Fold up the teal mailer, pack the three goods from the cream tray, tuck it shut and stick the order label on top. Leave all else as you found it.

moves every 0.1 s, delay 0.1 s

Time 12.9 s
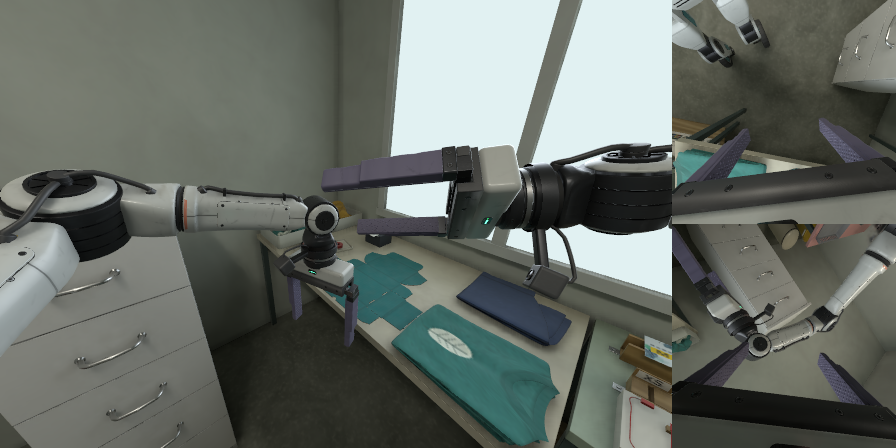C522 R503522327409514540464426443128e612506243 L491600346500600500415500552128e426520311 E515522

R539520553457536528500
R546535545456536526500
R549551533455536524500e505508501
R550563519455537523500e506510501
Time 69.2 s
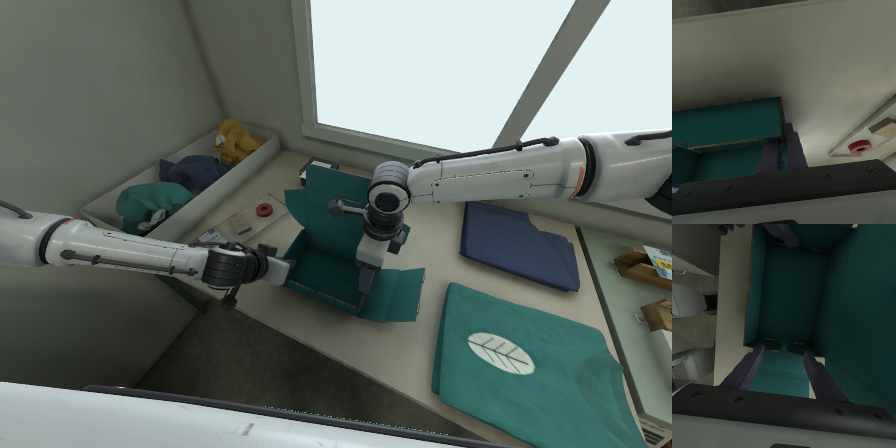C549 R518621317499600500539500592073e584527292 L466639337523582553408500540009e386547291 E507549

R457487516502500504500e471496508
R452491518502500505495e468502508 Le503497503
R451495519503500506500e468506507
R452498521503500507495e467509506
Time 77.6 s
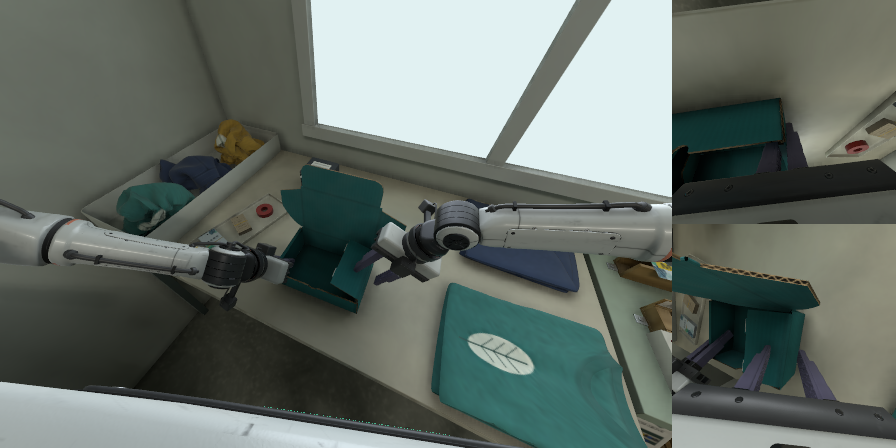C549 R516625320460590518583544465050e609539277 L465640339522581554408500539009e386546292 E507549

R497509500502501484500
R500509499504501482500
R501510498506501482500
R502511497508502483500
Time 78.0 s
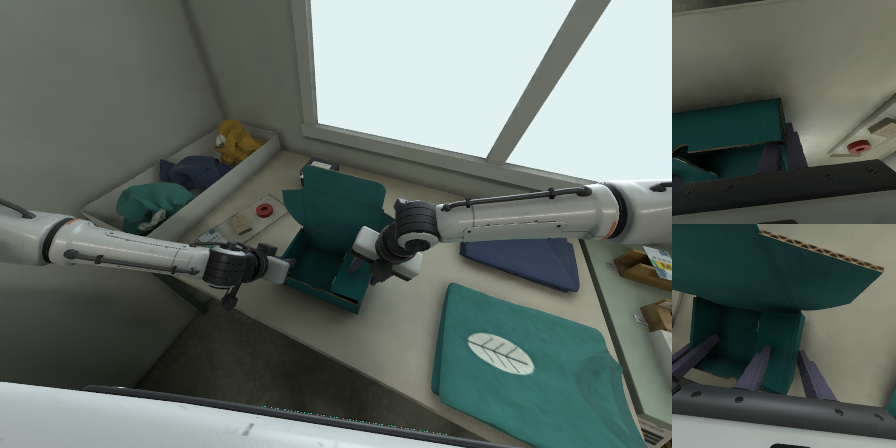C549 R515628320483596522590524465050e596537286 L466640338523581554408500539009e386547292 E507549

R502510497509503484500e464497516
R502510497508503484500
R503513496510503484500
R505518494512504485500
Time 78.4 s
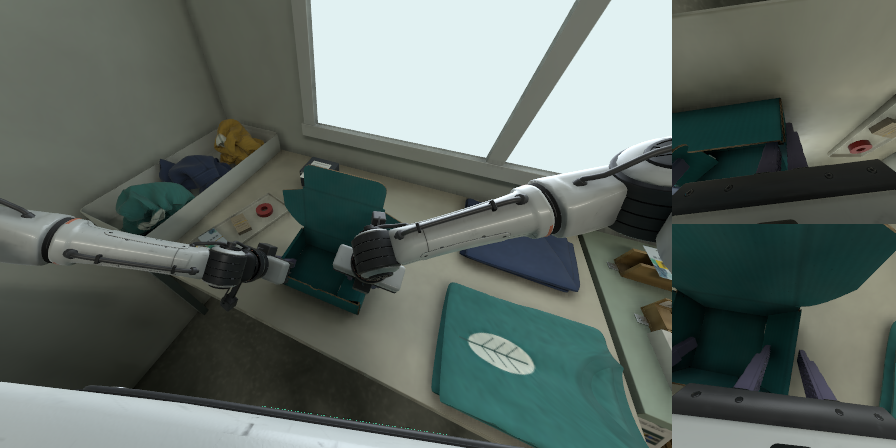C549 R516632319507593535593507463050e580535293 L466640338523581553408500539009e387546292 E507549

R507520494513503488500
R507518494514501492460
R504511496510500496460
R501505498503500498460
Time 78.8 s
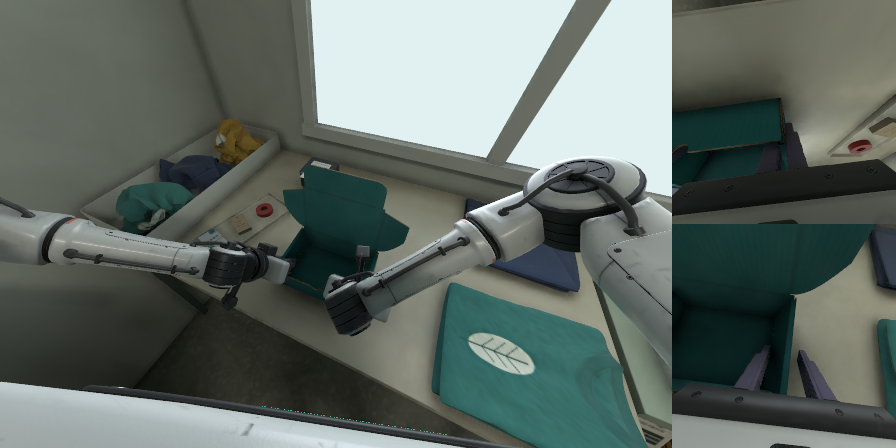C549 R518640317522582552592500461050e566543296 L466640338523581553408500540009e387546292 E507549

R501501500
R506502499499501498471
hold
hold
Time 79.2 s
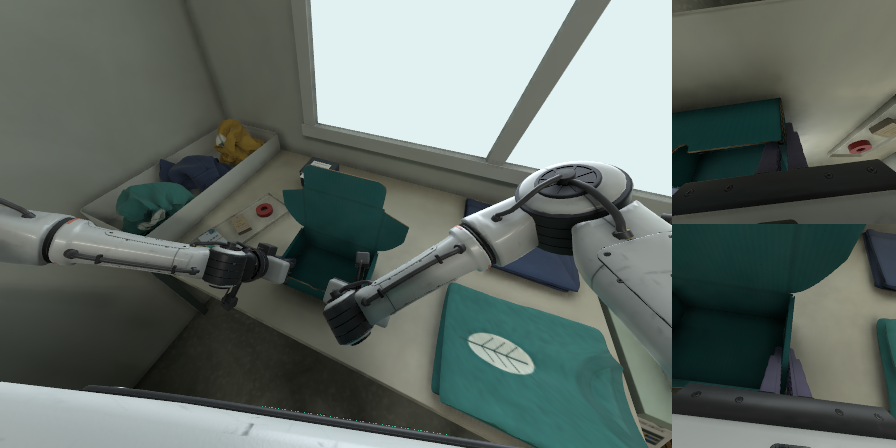C549 R518640317522581554592501460009e564544296 L466640338523581554408501539009e387546292 E507549

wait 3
L500499500
hold
L500499500
R500502500499500500500
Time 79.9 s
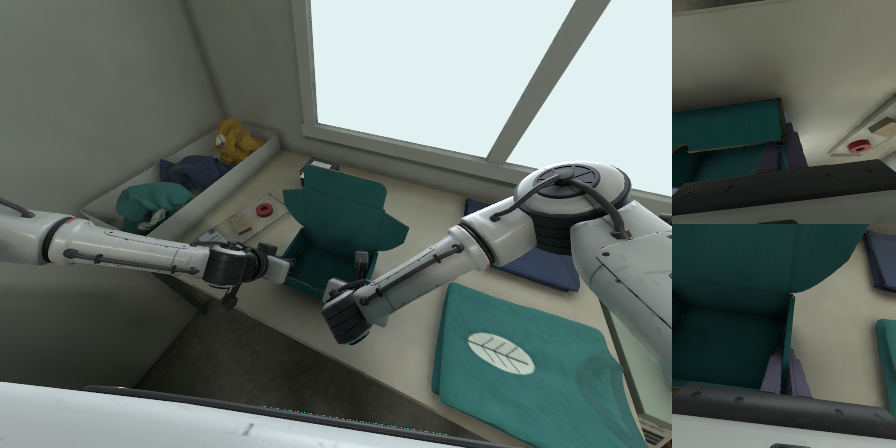C549 R518640317523581554592500460008e564544296 L466639338523581554408500539009e387546292 E507549

hold
R500502500499500500504 L500499500500500499513
hold
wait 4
L500500500499500500500
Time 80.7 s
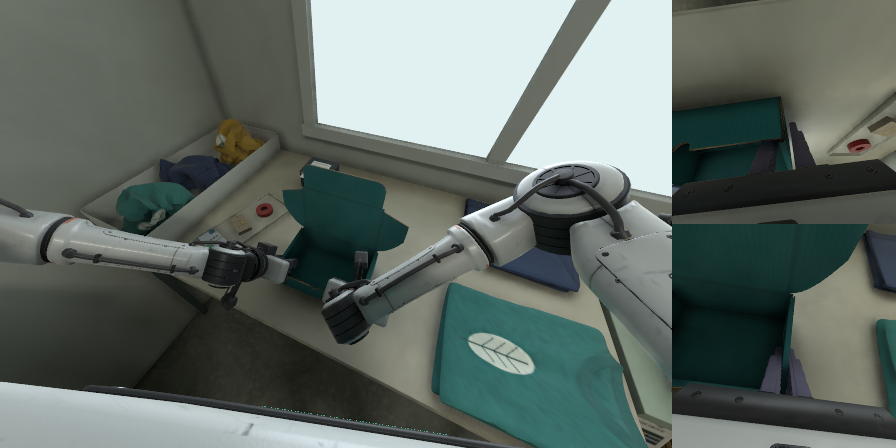C549 R518640317523581554592500460009e564544296 L466639338523581554408501539022e386546292 E507549

L499484499493500503500
L499463497486500506500
L502454495484503508500e511450510
L506456493484507508495
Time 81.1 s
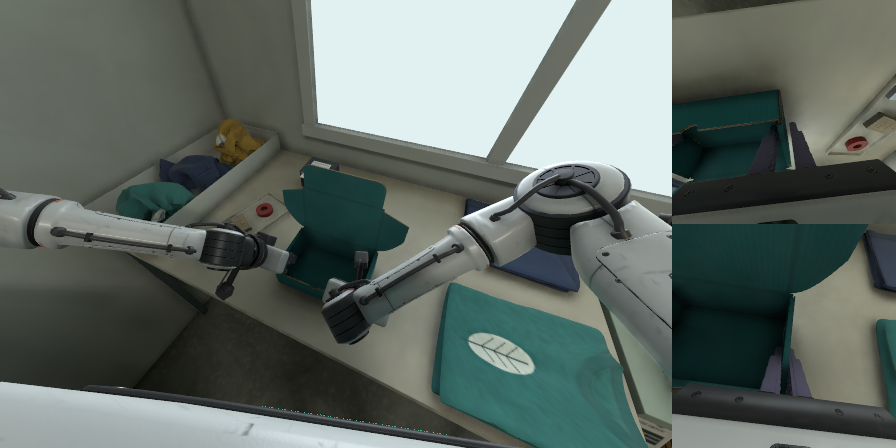C549 R518640317523581554592500460009e564544296 L466631338520587546408501539022e387538293 E507549

L518465492488516507500
L532476490492526506495
L543486490496534504495
L548491489498539503500
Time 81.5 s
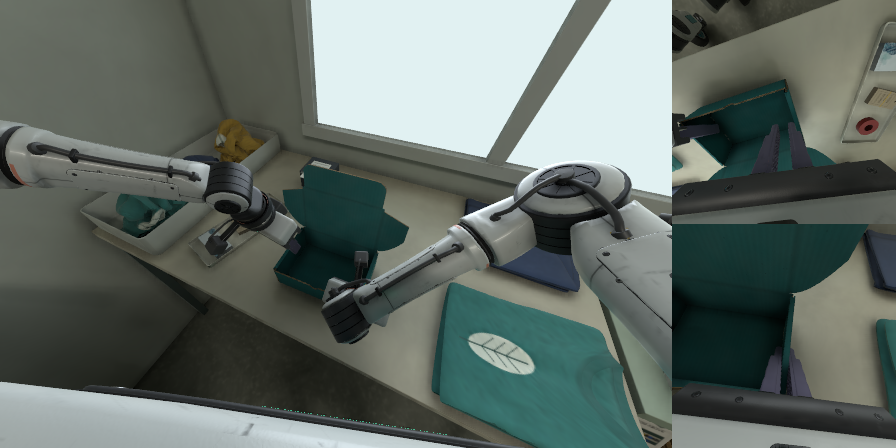C549 R518640317523581554592500460009e564544296 L473616334518595525420499559017e395523298 E507549

L550495488499541502495
L550497488500541501500e536500517
L549501486500541501496
L548504485500541501500
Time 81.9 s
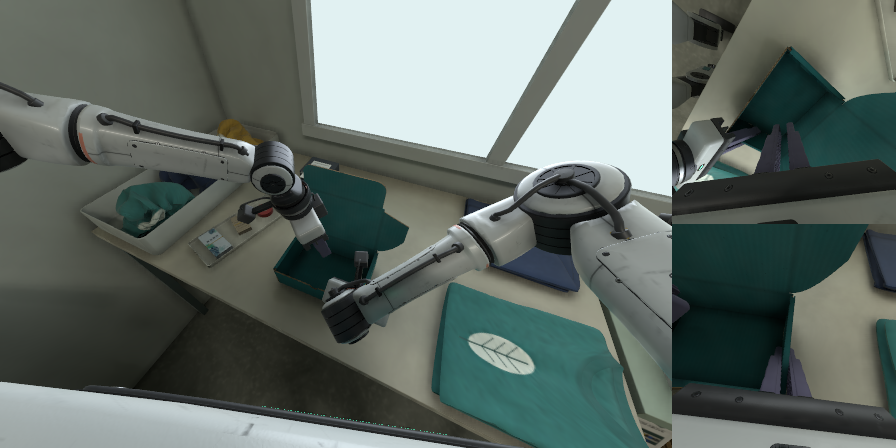C549 R518640317523581553592500460009e564544296 L494614329525596510467499594012e409523305 E507549

L545508486499539501497
L541511487499536501500
R501504499 L531518490500527501500
R501506499 L520526494501517500500e525516503
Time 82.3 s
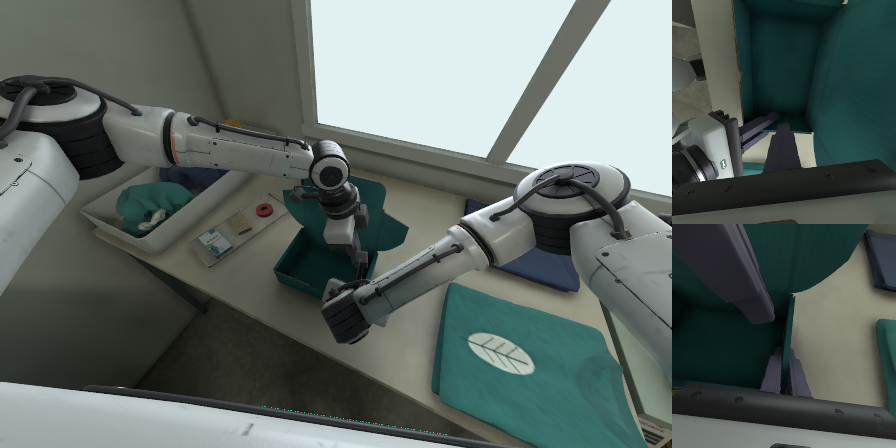C549 R518640317523581553592500460009e564544296 L514617323524597493524501597000e428530311 E507549

R501508499 L508529498501509500500
R501511499e498503500 L502526500
R500512500499499500504 L500518501
hold
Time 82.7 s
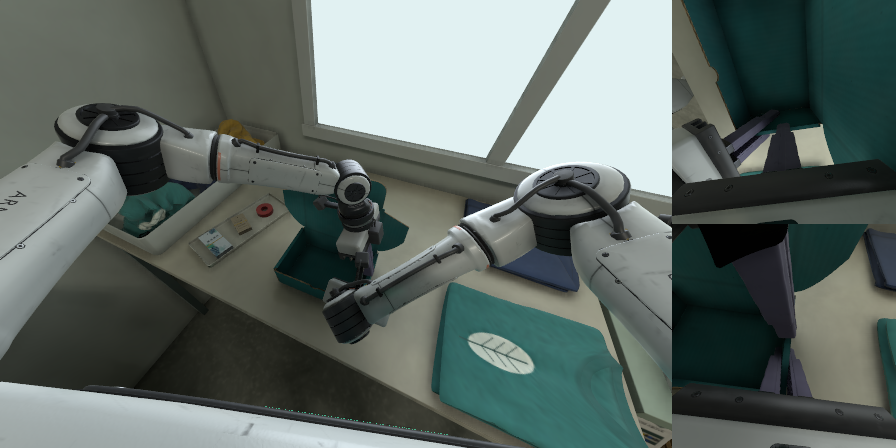C549 R518641318523581554592501460009e564545297 L520626322522597490540500591000e436536313 E507549

L500517501
L500519501
L500520501
hold
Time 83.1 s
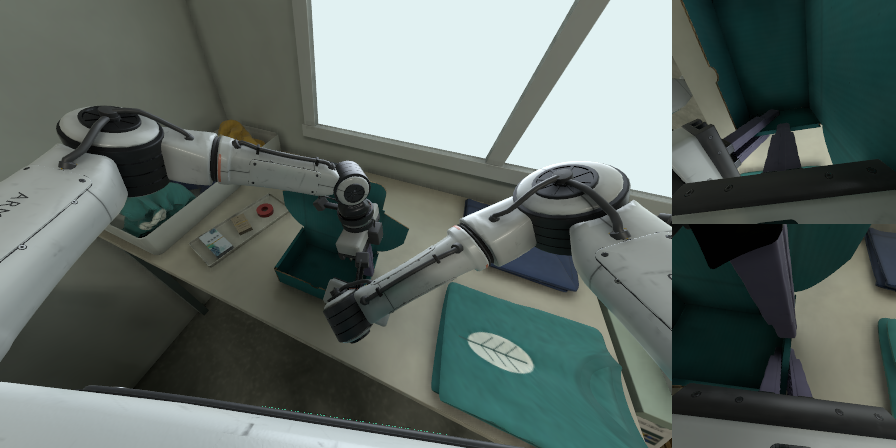C548 R518641318523581554592500460009e564545297 L520626322523597490540500591000e436536313 E507549

L500521501
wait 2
R500509500499500500513 L497502501
L492484502
L481475504e479482498
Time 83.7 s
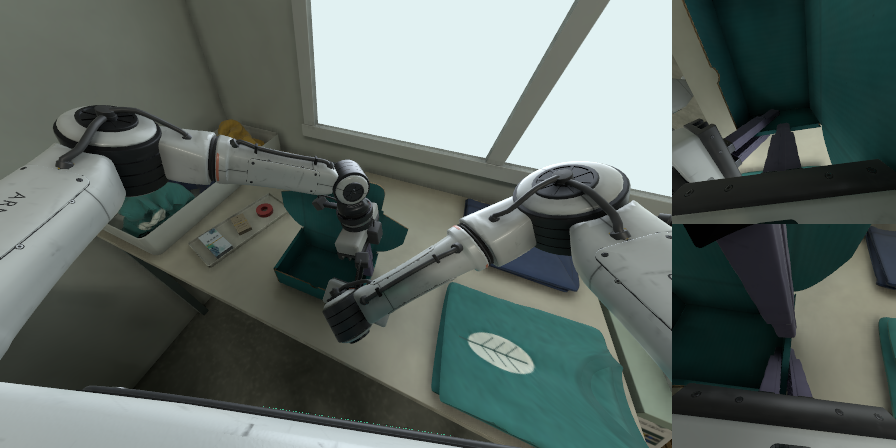C549 R518641317522582553592501460010e564544296 L518624321522597490540501591000e435535312 E507549

L469476506e470481496
L458487507e461488493
R499501501 L452493508499498500500e456495490
R498484498 L452497510499492500500e458497488
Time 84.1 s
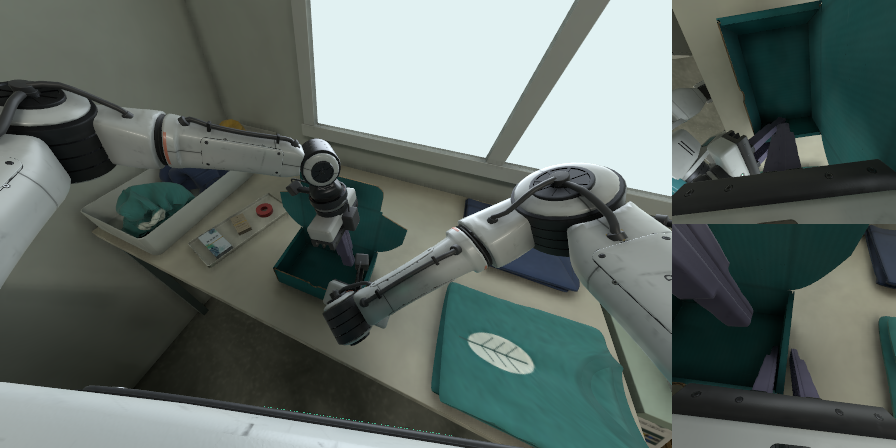C549 R518642317523582553592500460022e563545296 L504616324522597491540500592000e422529310 E507549

R497463495 L455499511499485501540e461496486
R498451494500499499500 L458501512499476501540e466494485
R499450495499496499500 L460504514498468501540
R501452499498489499500 L461505515498464502540
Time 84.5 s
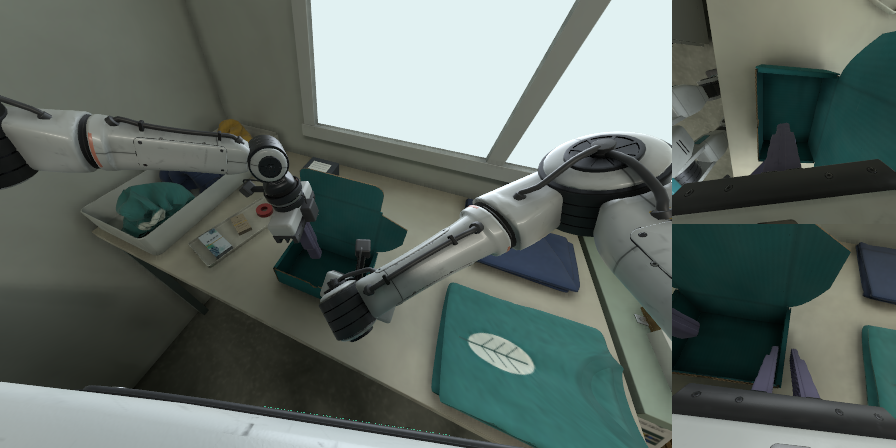C549 R517626314522582553592500462022e565536297 L485616329524597496512501599006e405527304 E507549

R505454502496481498500e531457490 L461504516498464502540
R509455505494473497500e546454482 L461505515498463501535
R511455507493467497500e558458472 L460505515498463501500
R512455507493464497500e562464463 L460505516498463502500
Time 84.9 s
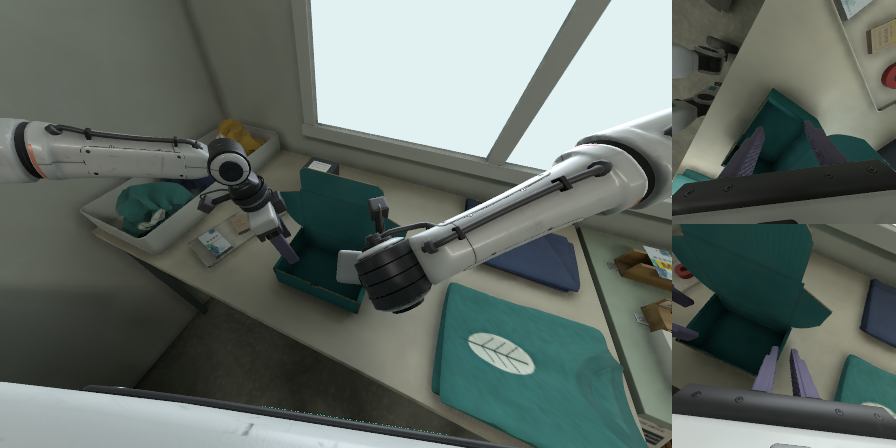C549 R520605316507585552600495494022e579519292 L468618335522597506458504591073e393527297 E507549

R513456506493464497500e554468457 L460505515498463502500
R514460508493466497500e545476458 L462504514499465502500
R514464510493467497495 L464504513499467501500
R516469513494468497500 L465504513499468501500
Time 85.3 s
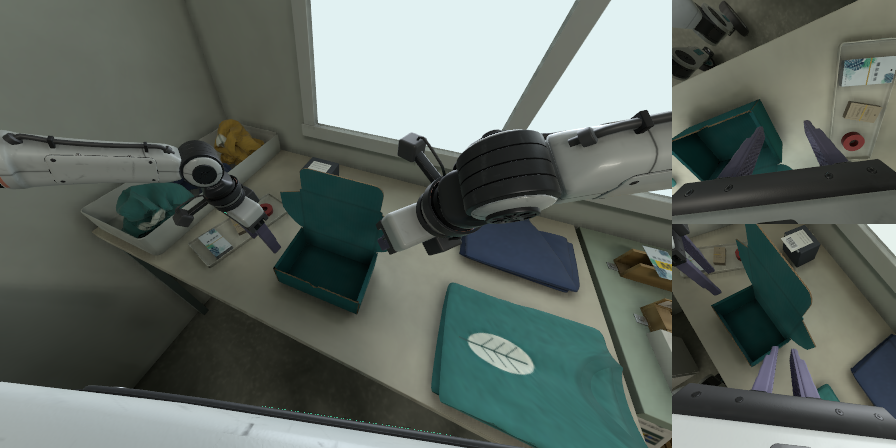C549 R526587319486590541589494545022e603505274 L451620342514598514417504556073e385527291 E507549

R519473515494469497495 L465505512498469501500
R522474517494469496495e514519495 L465504512498468501500
R524474519494467496495e505518504 L462504513498466502500e496499496
R522479517494470497495e497508507 L460504514499464502500e497498497
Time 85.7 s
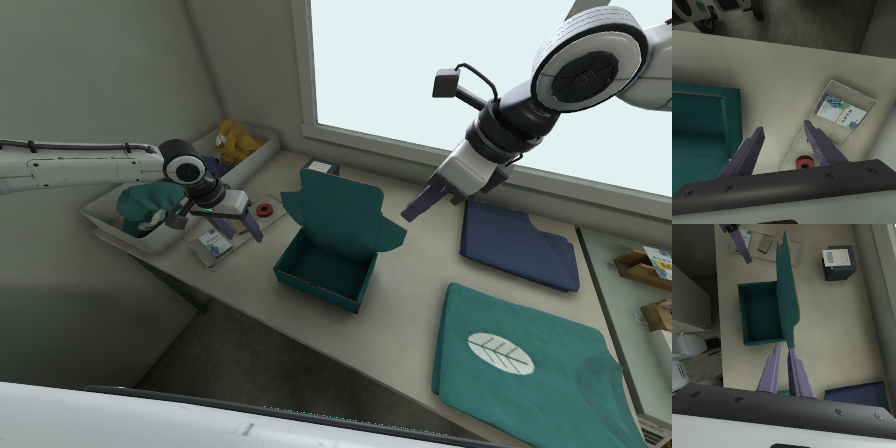C549 R535574326474594523559497581012e613509267 L435621347506599516401504510073e382528288 E507549

R512489509497483499496 L459504513499463501500e498501498
R503497502500495499497 L459505512498463501500e500501500
R500500500 L460504512498463501500
R500501500500500500497 L463506512499466502500
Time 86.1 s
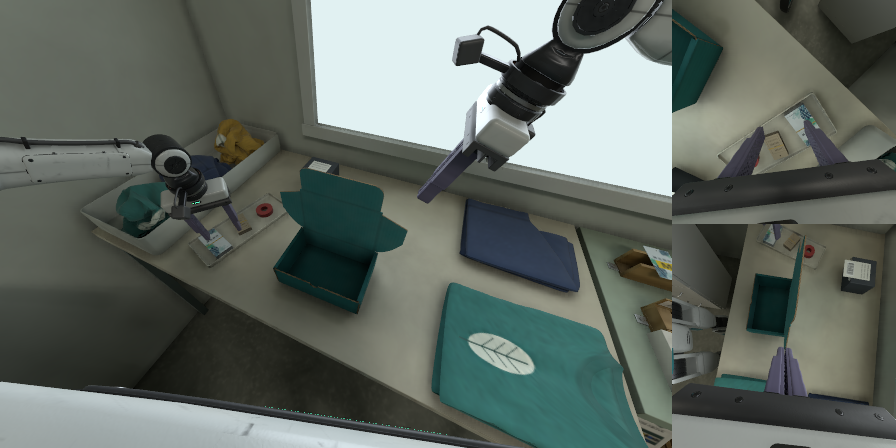C549 R539569329472595513540499592002e612511268 L417623353496599514410502456073e381527287 E507549

R500501500500500500500 L467511510499471502500
L476512507499478501500
L489507504500489500500
hold
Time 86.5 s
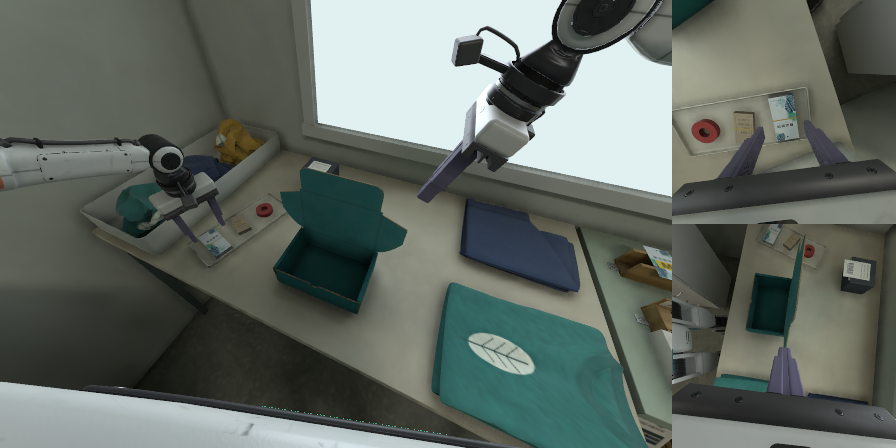C549 R539570329472595513540499592000e612511268 L405627357490599509434500425073e382530289 E507549

R500500500 L500500500
hold
L500507500
L499523501500499501500
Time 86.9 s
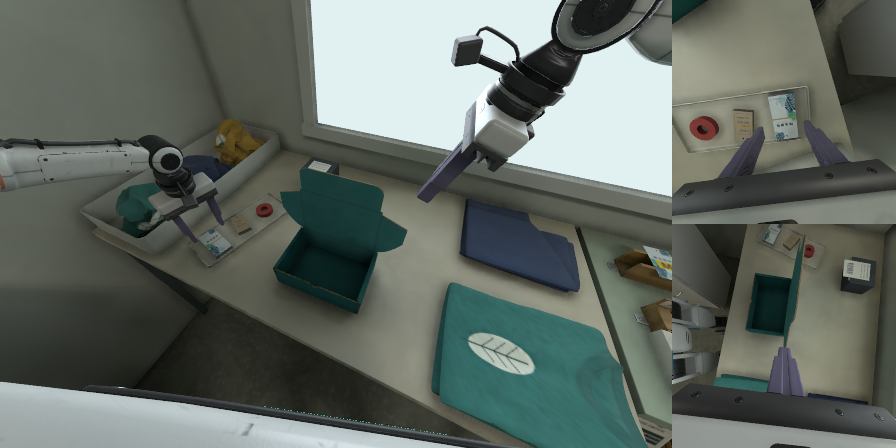C549 R539570329472595513540499592000e612511268 L405627357490599509434500424073e382530289 E507549

L498534501
L499534500
L500524500
L500511500
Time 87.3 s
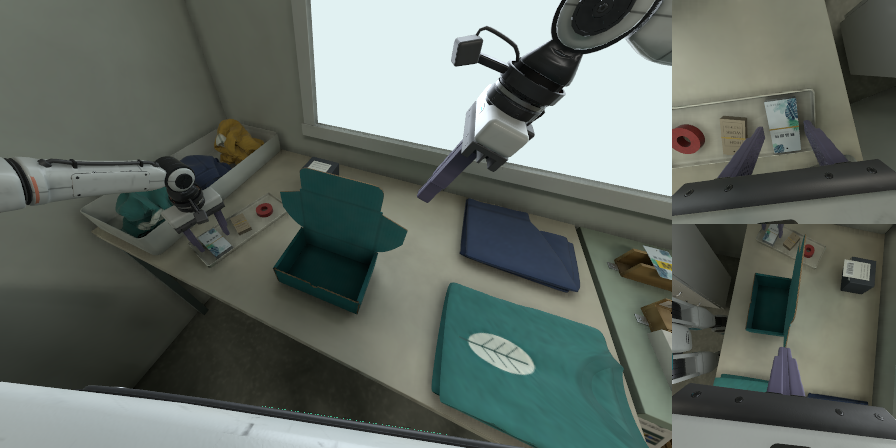C549 R539570329472595513540499592000e612511268 L404641357489599509435499424073e385536291 E507549

L500503501
hold
L500500500500500500495
hold
L500500500500500500495
L500500500
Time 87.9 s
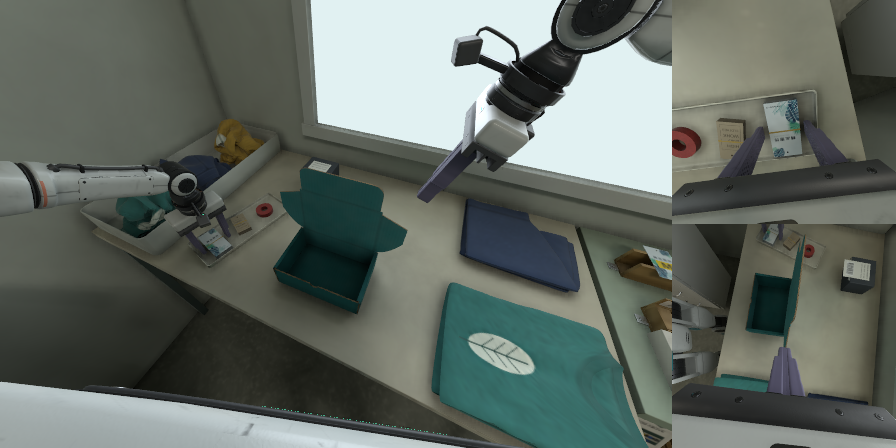C549 R539570329472595513540499592000e612511268 L404642357489599509435500424073e386537292 E507549

L500500500500500500495
hold
L500500500500500500495
hold
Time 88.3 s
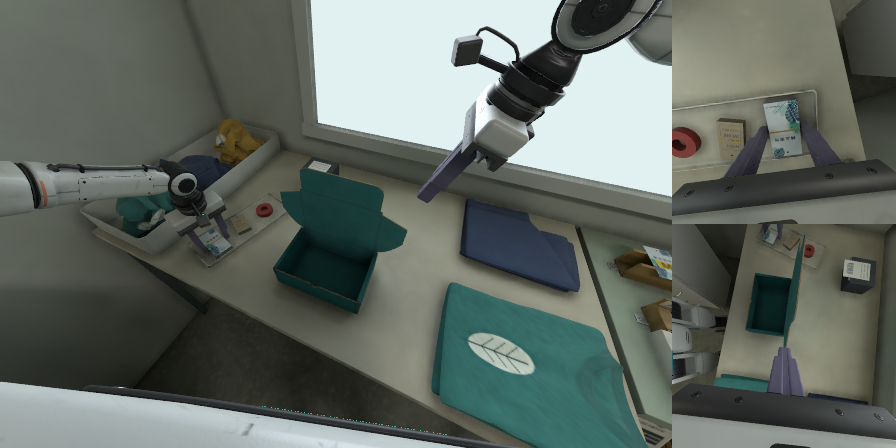C549 R539570329472595513540499592000e612511268 L404642357489599509435500424063e386537292 E507549

L500500500500500500495
hold
L500500500500500500495
hold
L500500500500500500495
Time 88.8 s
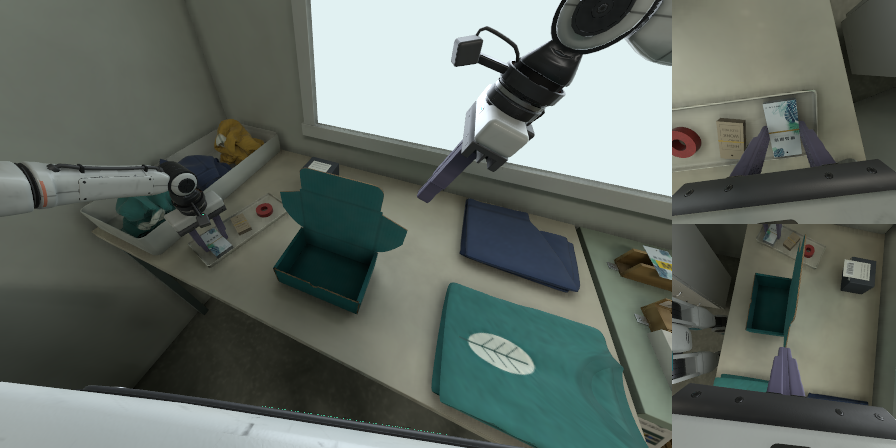C549 R539570329472595513540499592000e612511268 L404642357489599509435500424052e386537292 E507549

L500500500500500500504
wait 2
L506482497500502500500
L514465494500506500500
L527463489500511500500
L538473483499515500500
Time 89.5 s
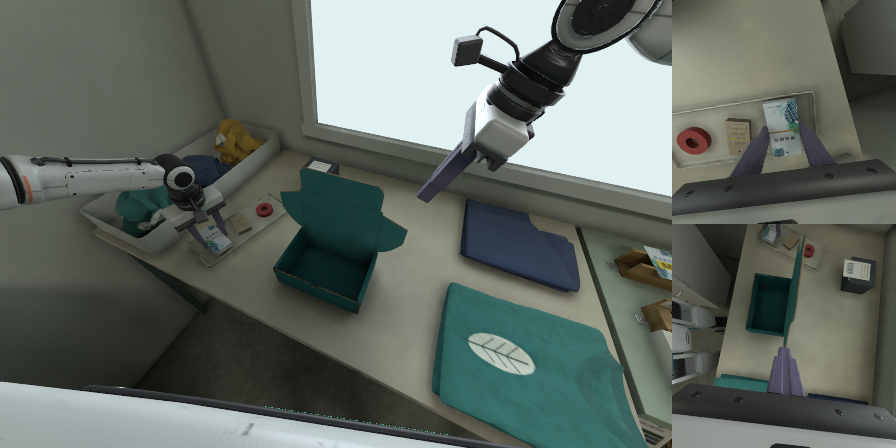C549 R539570329472595513540499592000e612511268 L406637357489599510433500425052e384534290 E507549

L544479481499518500500
L546480480499520500500
L547480479500520499500
L548481479500520499500e510489508
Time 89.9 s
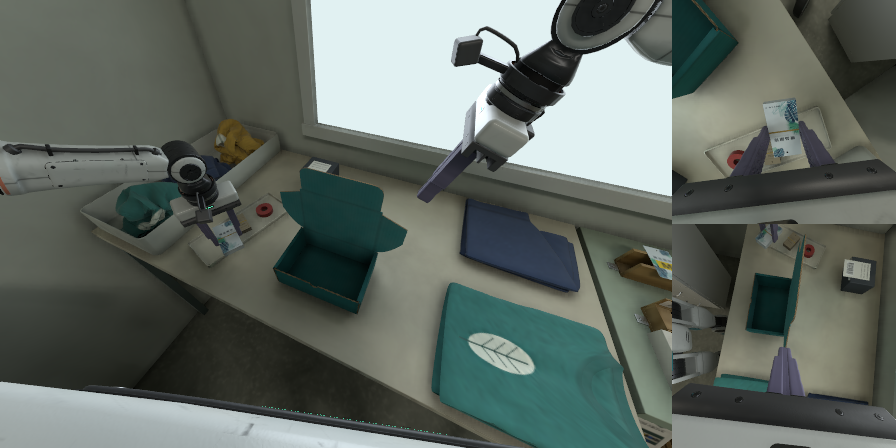C549 R539570329472595513540499592000e612511268 L425624348492599512415499447052e383529289 E507549

L548483481499519500500e513488511
L549486482499519500500e517492514
L551492484499520500500e522493517
L552497486500520500500e528494520
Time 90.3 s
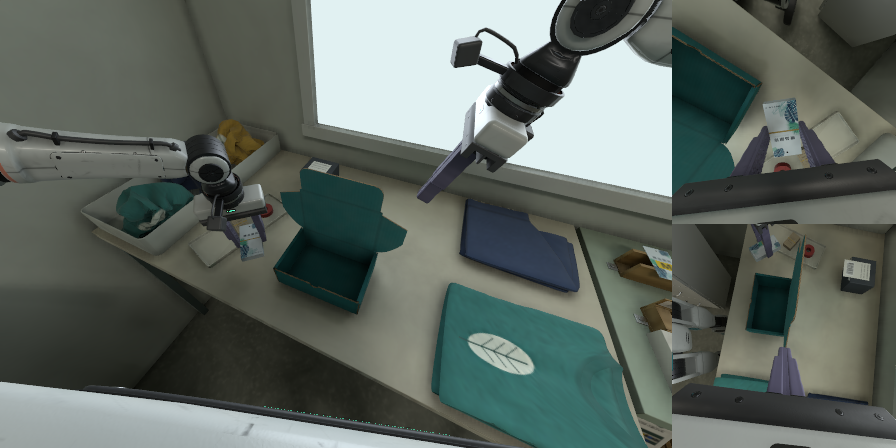C549 R539570329472595513540499592000e612511268 L446617340496599514403499474052e388525293 E507549

L553500488500519499500
L554501489499519499500
L555502489499520499500
L555501489500520499500e538501517
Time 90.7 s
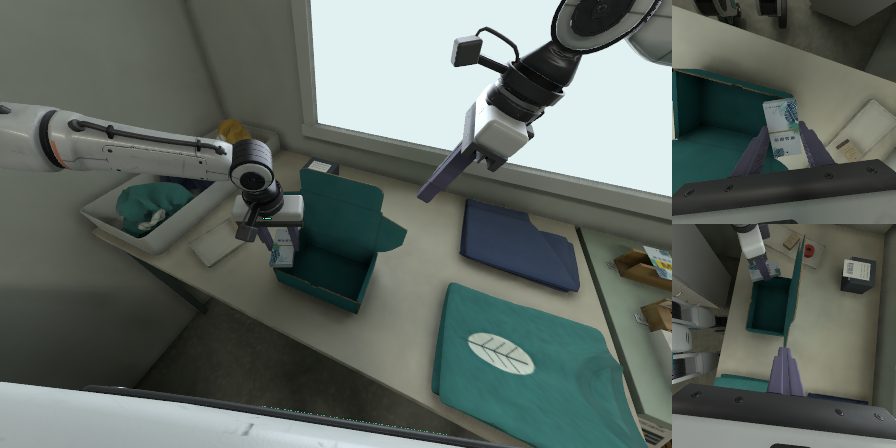C549 R539570329472595513540499592000e612511268 L469616334500599514400499503052e402524302 E507549

L554502489500519499500e540500515
L552504490500518500500
L549510493500514500500
L543515497501509499500
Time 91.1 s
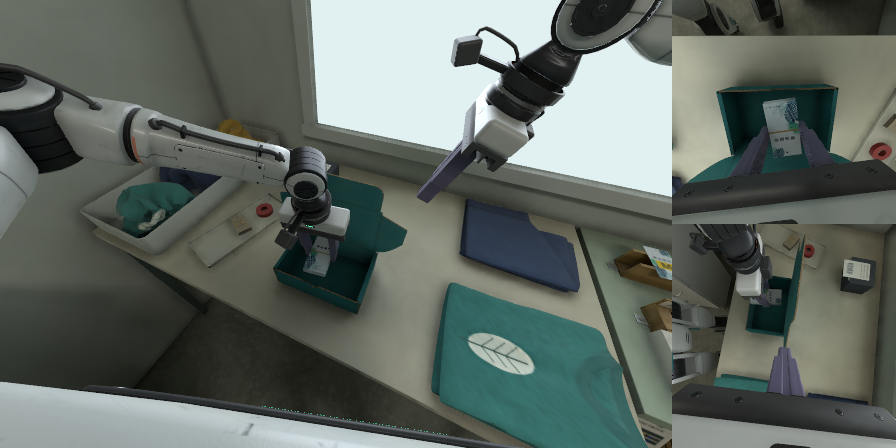C549 R539570329472595513540499592000e612511268 L493618329504599513405499532052e420525309 E507549

L526510499501504499500
L509503500
hold
hold
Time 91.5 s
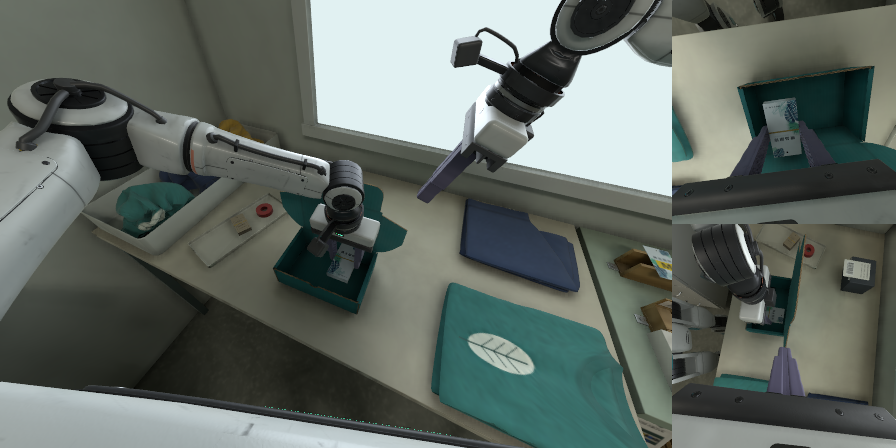C549 R539570329472595513540499592000e612511268 L505622328505599513408499540052e431529311 E507549

L499517500
L499534500e505515501
L499539500
L500534500
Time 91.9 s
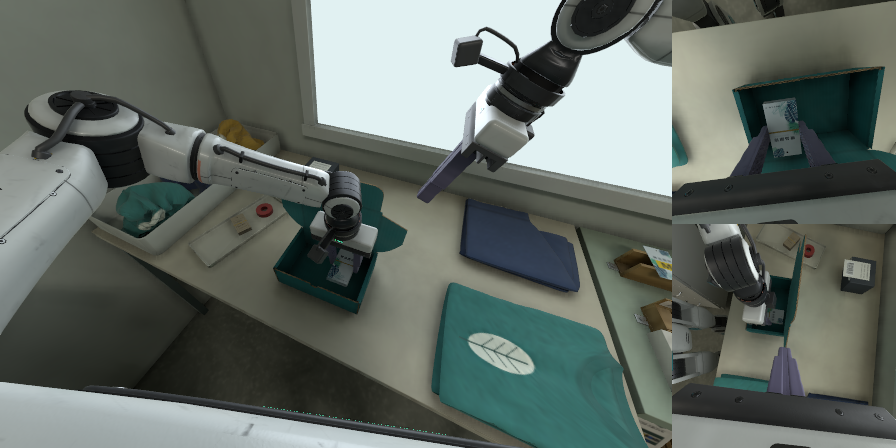C549 R539569329472595513540499592000e612511268 L504628328505599513408500540052e432532312 E507549

L500528500
L499523500500500500511
L500513500
L500504500
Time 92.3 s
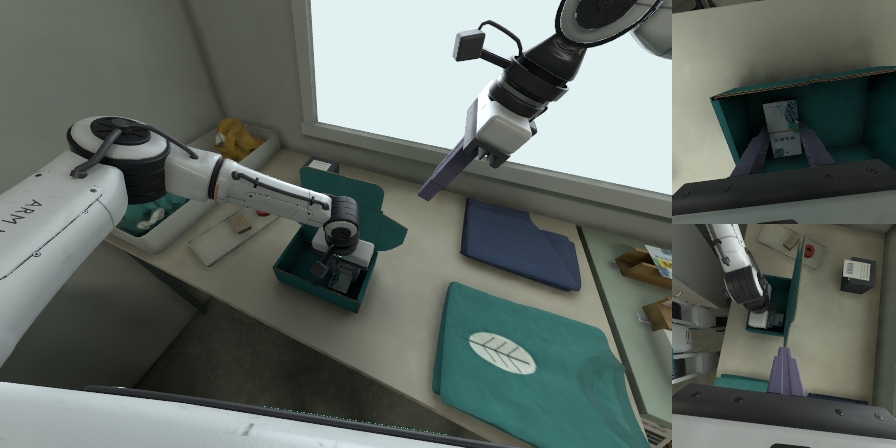C549 R539568329472595513540499592000e612510268 L504641328505599513408500540052e434539312 E507549

hold
hold
hold
hold
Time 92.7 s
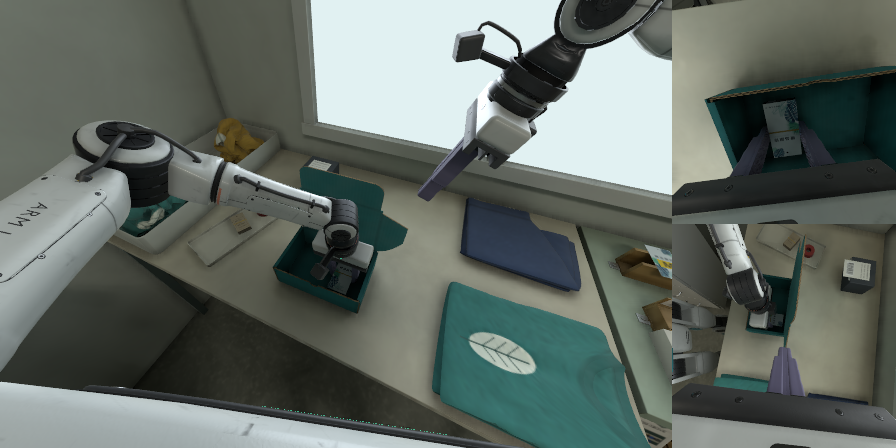C549 R539569329472595513540499592000e612510268 L504641328505599513408500540058e435540312 E507549

hold
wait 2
L500477500
L500454500
L497447501500499500500e489470499
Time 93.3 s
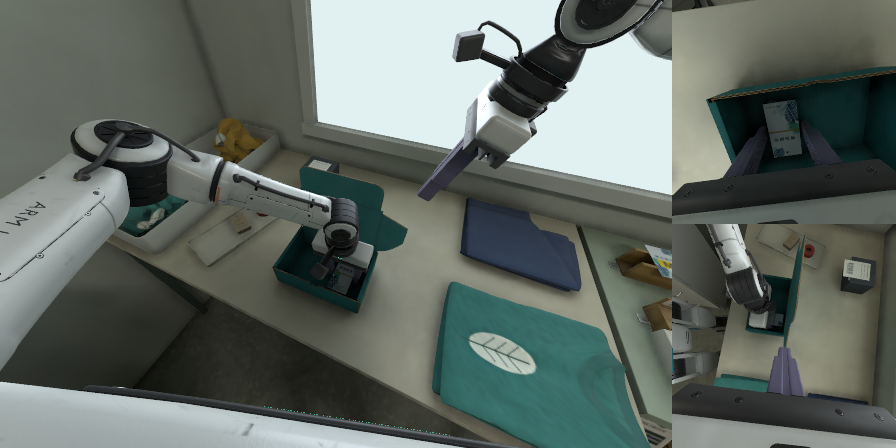C549 R539569329472595513540499592000e612510268 L504638328505599513408500540063e434538312 E507549

L491454502500498500500e485471497
L479468506499494500500e477478495
L466481509499490500500
L455490512500487500500
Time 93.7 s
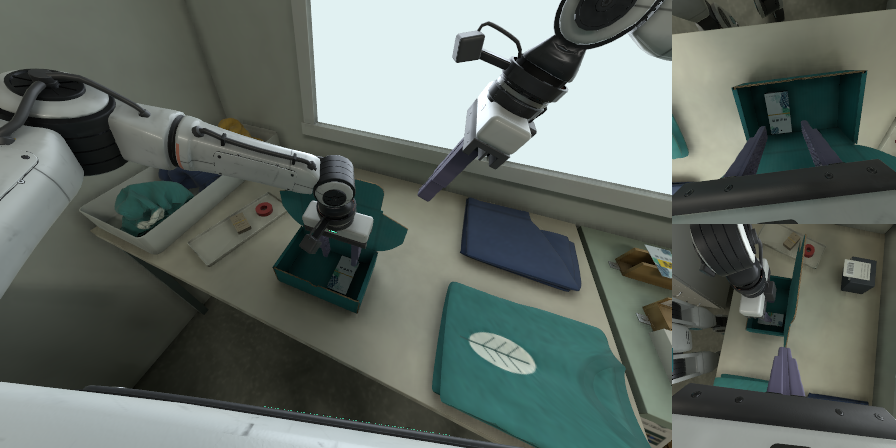C549 R539568329472595513540499592000e612510268 L500618329505599513407500536063e426526311 E507549

L449495514500485500500
L447498515500484501500
L447498515500484501500e465495485
L447498514500484500500
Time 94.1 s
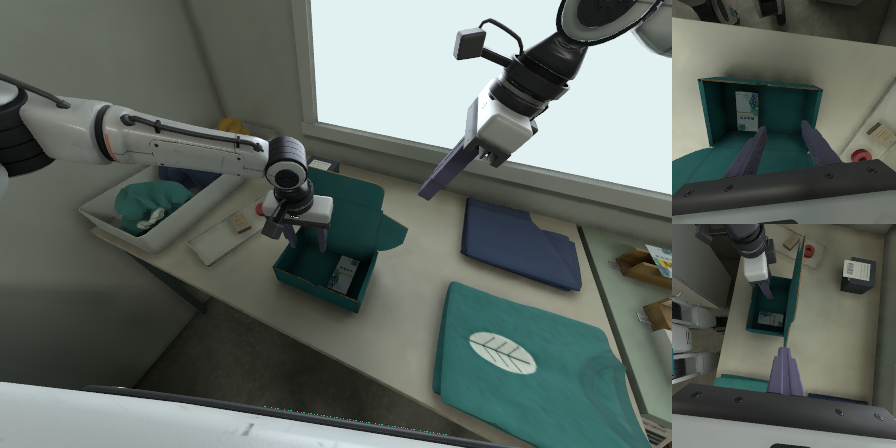C549 R539568329472595513540499592000e612510268 L479615335502599514401500515063e409525306 E507549

L448498514500484500500
L449499517499484501500
L451501521500484501500
L455505527500484501500e487503491
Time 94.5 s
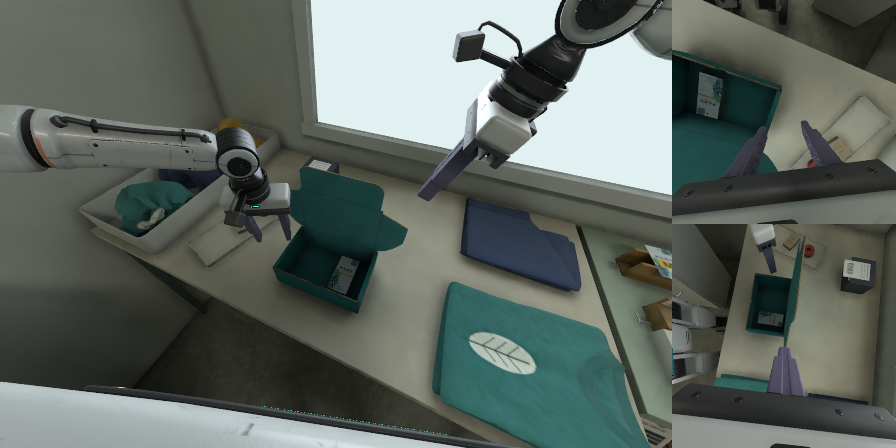C549 R539569329472595513540499592000e612511268 L456615342499599514400500491063e395525298 E507549

L459508533500485500500e495504497
L462509537500485500500e501507502
L463510538500484501500e506507505
L464510539501484501500
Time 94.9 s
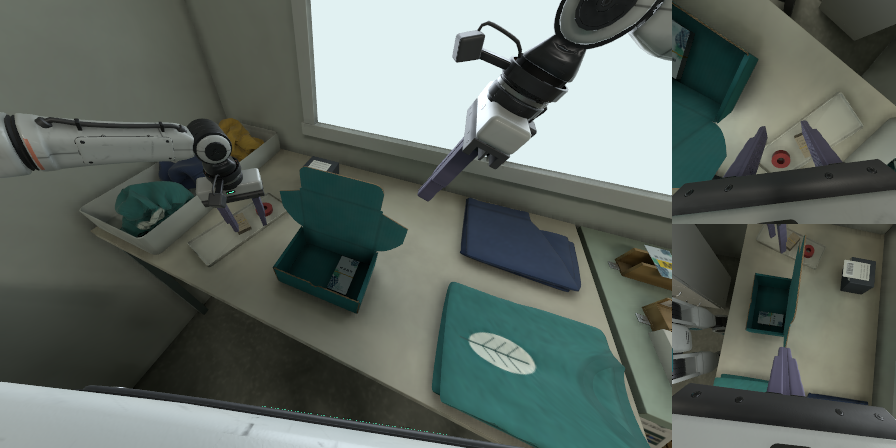C549 R539569329472595513540499592000e612510268 L440617354496599513404500470063e391527296 E507549

L465511539501485501500
L469515534501487500500
L475518527501489500500
L486512515
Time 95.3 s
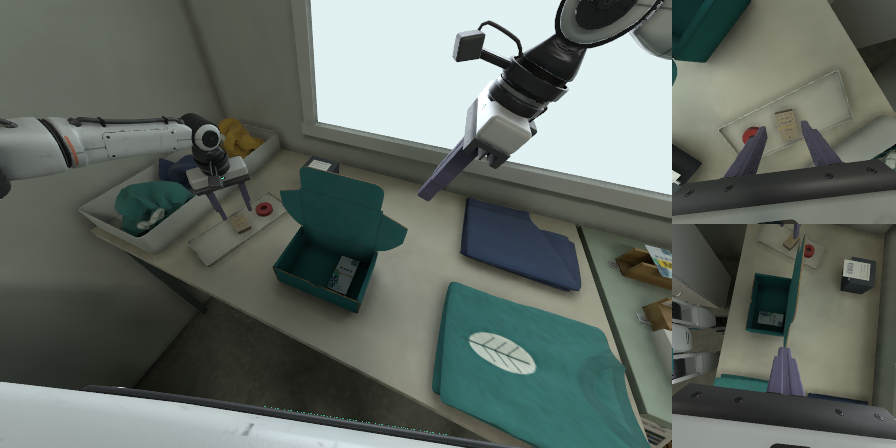C549 R539568329472595513540499592000e612510268 L424622371493599511414500449063e397533300 E507549

L497504506501498501500
hold
hold
hold
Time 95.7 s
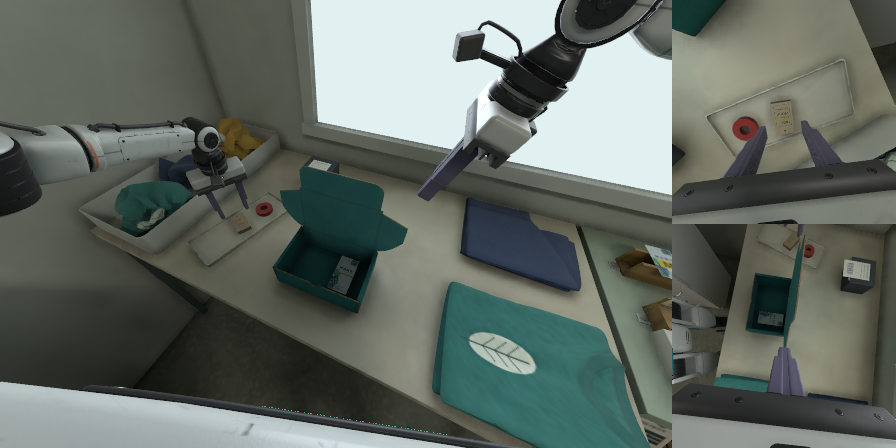C549 R539568329472595513540499592000e612510268 L419626376491599511419500442063e400536302 E507549

hold
L500517501
L500533501500500499500
L500536501
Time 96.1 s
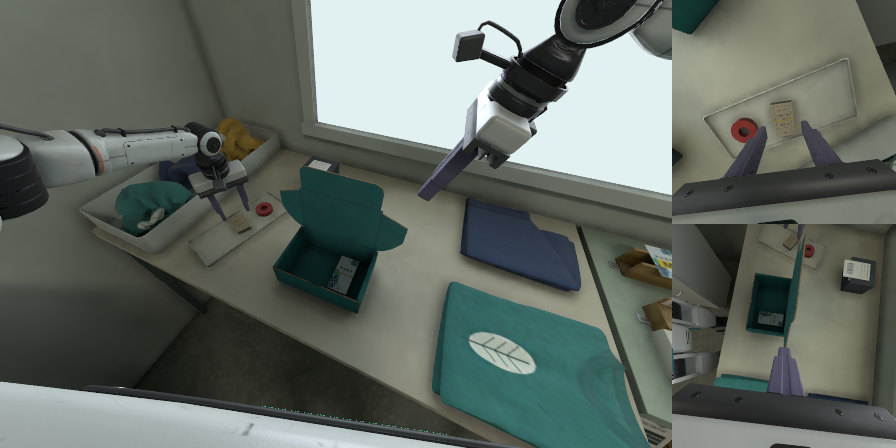C549 R539568329472595513540499592000e612510269 L419631376492599511418500442063e400537302 E507549

L500528501e509514504
L501516500e506505502
hold
hold
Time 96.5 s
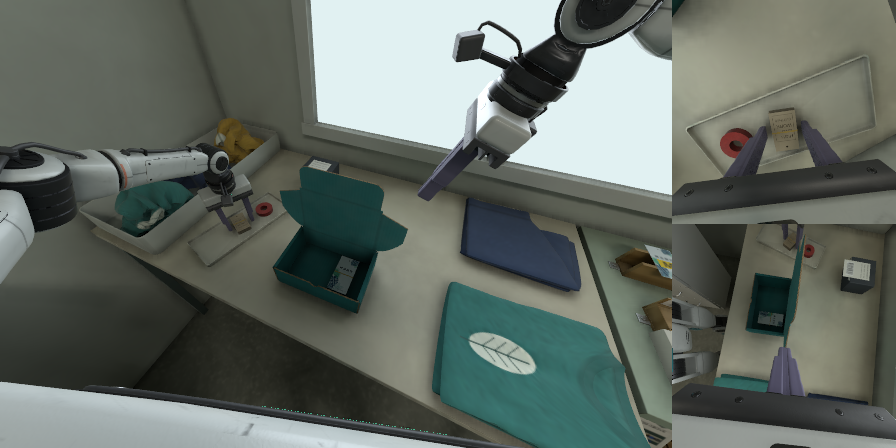C549 R539569329472595513540499592000e612511268 L419641377492599511418500442063e404543304 E507549

L500500500500500500495
hold
L500500500500500500495
hold
L500500499500500500495
hold
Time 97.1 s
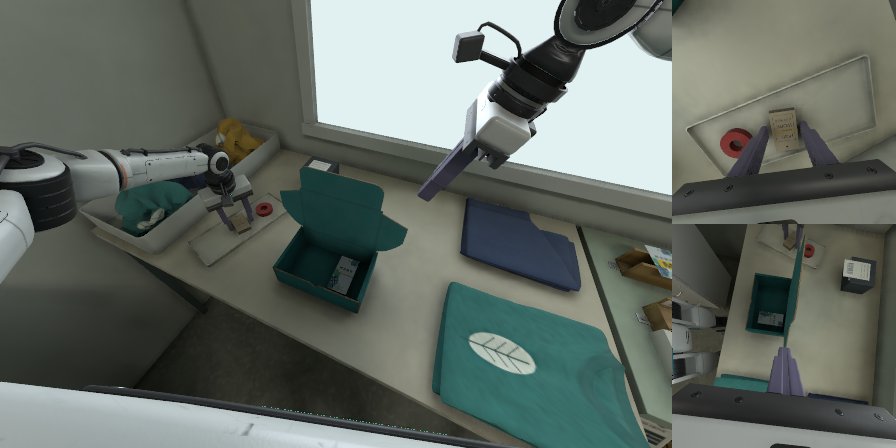C549 R539569329472595513540499592000e612511268 L419641377492599512418500442058e404543304 E507549

L499499500500500500495
hold
L500500500500500500495
hold
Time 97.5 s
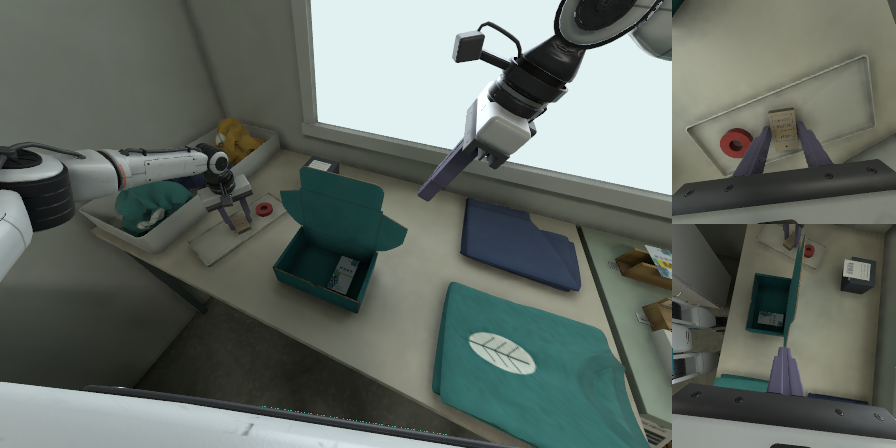C549 R539569329472595513540499592000e612511268 L419641376492599512418500442048e403543304 E507549

L500500500500500500495
hold
L500500500500500500495
L500500500500500500504
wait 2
L504483496500499500500
L509467491500498500500
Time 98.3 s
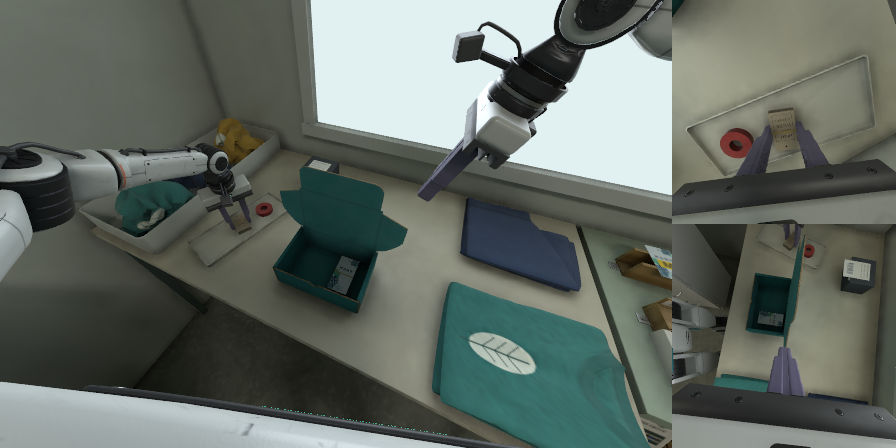C549 R539569329472595513540499592000e612511268 L419641376492599512418500442042e403543303 E507549

L516465483500495500500
L524474474499493500500
L529479469499491500500
L531481466499490500500e495482496
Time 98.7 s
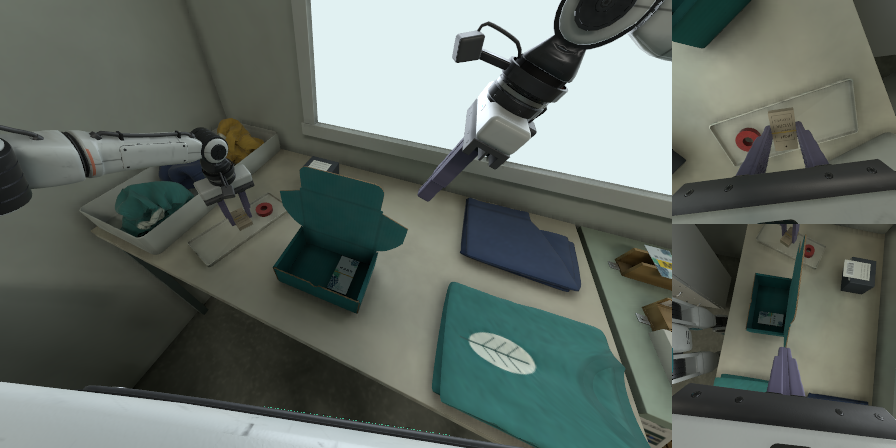C549 R539569329472595513540499592000e612511268 L426628369491599511422500437042e397534301 E507549

L532482465499490500500e498482497
L532482465499490500500e501485499
L533483467499490499500e503486500
L534484467499491499500
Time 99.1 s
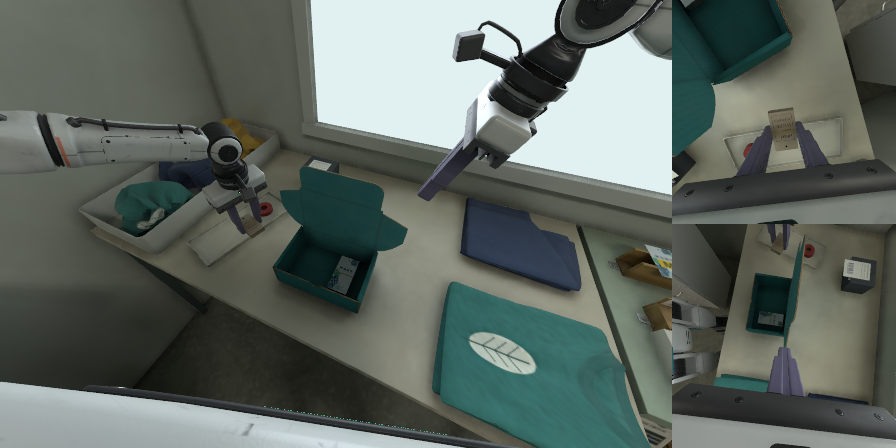C549 R539568329472595513540499592000e612510268 L439619354489599510433500426042e396526299 E507549

L536489468499491500500
L539494471500490500500
L541498474500490500500
L543501475499490499500
